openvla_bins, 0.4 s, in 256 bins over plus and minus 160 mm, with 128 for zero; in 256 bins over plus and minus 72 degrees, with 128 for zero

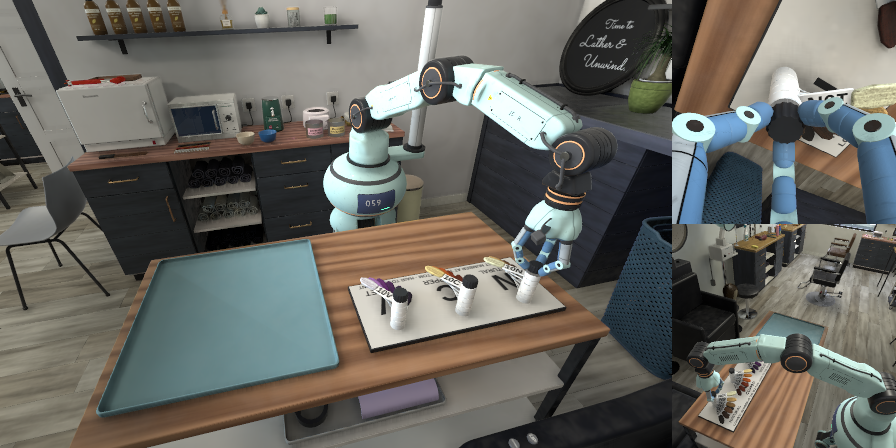R 432 87 682, 3 85 53, -22 -51 83, 22, tips 0 -18 146, 17 10 146, -17 9 146. Base. Camera 567, -3 -85 -53

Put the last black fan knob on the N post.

128 130 129 129 163 150 14 128 128 128 128 128 128 128 128 128 128 128 128
